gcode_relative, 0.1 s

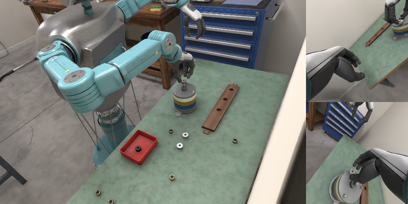R 500 -45 122, 0 0 -100, 42 91 0, 25, tips 15 27 124, 24 67 126, 6 67 125. L 470 230 170, 0 0 -100, -97 25 0, 30, tips 15 -24 125, 23 -70 126, 6 -69 125. Base. Camera 722 -700 606, -38 66 -65, 91 39 -14

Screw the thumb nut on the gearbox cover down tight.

T1 G91 G1 X0.6 Y-0.4 Z-0.9 A-0.2 B0.1 C11.3 S25.3
T2 G91 G1 X0.0 Y0.0 Z0.0 A0.0 B0.0 C0.0 S30.4
